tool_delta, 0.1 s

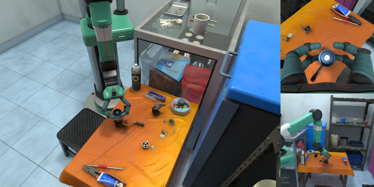R -101 696 512, 17 74 -65, -97 0 -26, 27, tips 18 -22 131, 18 22 131, -18 25 130, -18 -25 131. Camera 792, 0 72 69, 100 0 0

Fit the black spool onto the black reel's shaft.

R502500498500500500500i500500500m500471482r500530481
